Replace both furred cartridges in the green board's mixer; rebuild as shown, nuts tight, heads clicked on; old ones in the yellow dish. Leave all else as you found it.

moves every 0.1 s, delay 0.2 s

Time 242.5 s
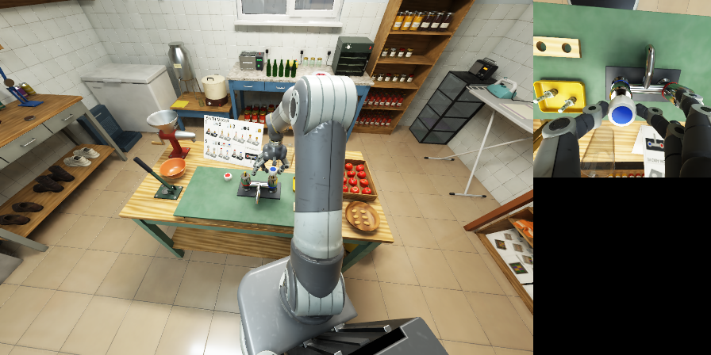C549 R511667410496600501401496511040t500467675i530597675m500530677r470597675e527540330 E481549

R500514500r500499501
R500513500
R500513499
R500512499
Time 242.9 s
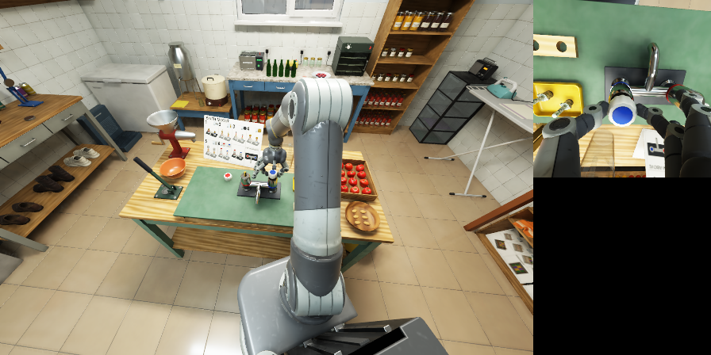C549 R511673410496600500401496511039t500468675i530595676m500530677r470596676e527542333 E481549

R500514500
hold
hold
R499508500
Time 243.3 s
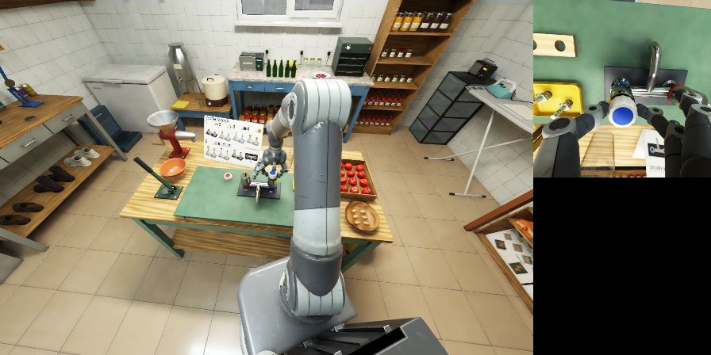C548 R511674411496600501401496511039t500468675i530595676m500531677r470595676e527543335 E481549

R499503500
R499500500
R500497500
hold
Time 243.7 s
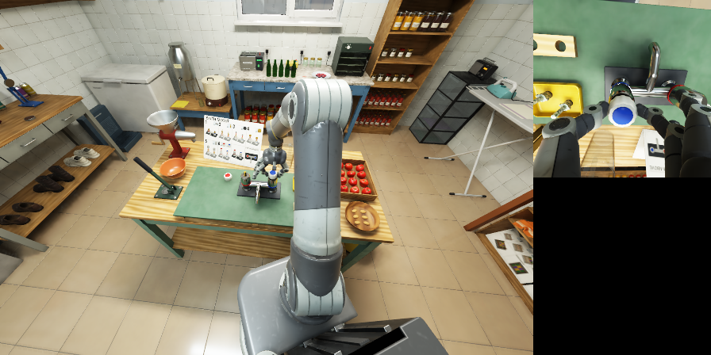C549 R511673410496600501401496511039t500468675i530595676m500530677r470595676e527542333 E481549

hold
R500498500500499500500t500522493m500466487r500499500
R500498500500498500500t500508498m500488497r500499500
R500497500t500499500m500501500r500501500
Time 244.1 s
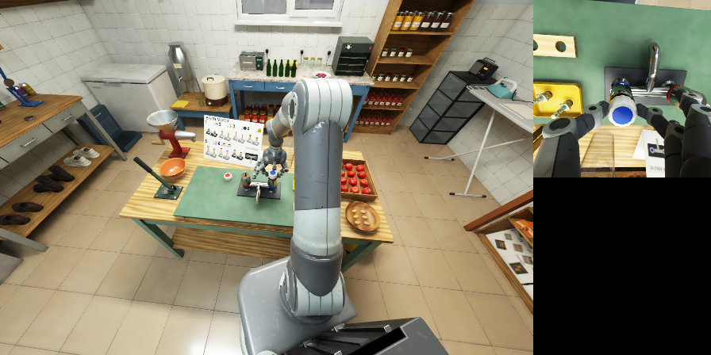C549 R511673410496600500401496510040t500467675i530595676m500531677r470595676e527542333 E481549

R500496500t500498500m500502500r500501500
R499493500500501500500t500497500m500503500
R499489499t500496500m500503500
R500487499500501500500t500491500i500514493m500508500r500514492
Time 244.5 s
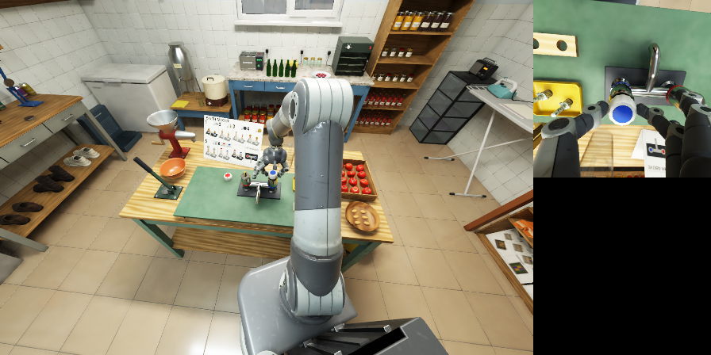C549 R511671410496600500401496510045t500465675i530595676m500533678r470596676e527542332 E481549

R499485500t500491500i500520489r500521487
R492483503t500494500i500522486r500520487
R481484506i500515489r500516489
R468492511i500511491r500511492
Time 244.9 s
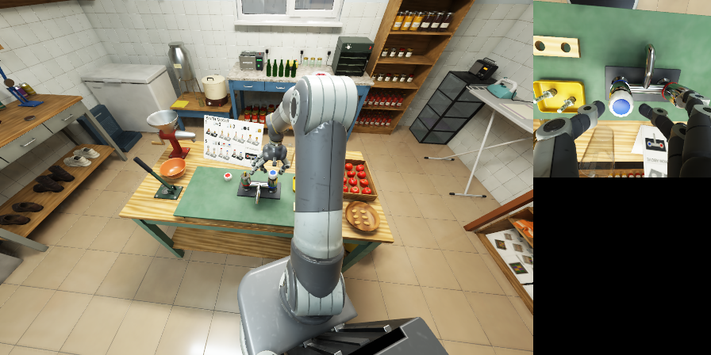C549 R509664410496600501401496510060t500457675i530613666m500540678r470613666e526539329 E481549

R459500515r500507494
R454507516r500503497
R454509516i500502498r500502498
R455511516r500503497
